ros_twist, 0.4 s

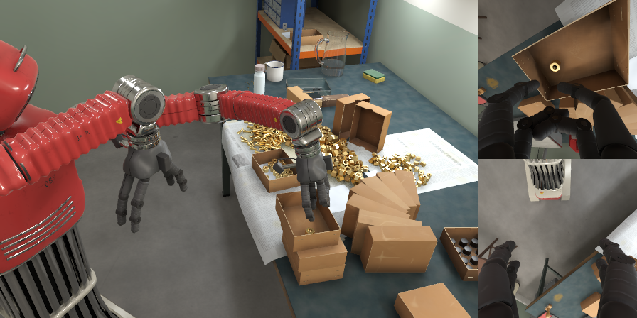R 464 85 307, 0 0 -100, 0 100 0, 126, tips 18 -74 147, 18 74 147, -18 74 147, -18 -74 147. L 721 380 193, 33 -4 -94, -30 94 -14, 27, tips 18 7 140, 18 -36 147, -18 10 125, -18 -19 97. Camera 964 -361 871, -45 69 -58, 84 54 0

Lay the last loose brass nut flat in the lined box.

right_twist: {linear: {x: 0.000, y: 0.000, z: 0.000}, angular: {x: 0.00, y: 0.00, z: 0.00}}
right_gripper: {position: 0.126}
right_thumb: {thumb_x: 0.000, thumb_y: 0.000, thumb_z: 0.000}
right_index: {index_x: 0.000, index_y: 0.000, index_z: 0.000}
right_middle: {middle_x: 0.000, middle_y: 0.000, middle_z: 0.000}
right_ring: {ring_x: 0.000, ring_y: 0.000, ring_z: 0.000}
left_twist: {linear: {x: 0.001, y: -0.002, z: -0.027}, angular: {x: 0.05, y: -0.07, z: -0.09}}
left_gripper: {position: 0.029}
left_thumb: {thumb_x: 0.000, thumb_y: 0.000, thumb_z: 0.000}
left_index: {index_x: 0.000, index_y: 0.000, index_z: 0.000}
left_middle: {middle_x: 0.000, middle_y: 0.000, middle_z: 0.000}
left_ring: {ring_x: 0.000, ring_y: 0.000, ring_z: 0.000}
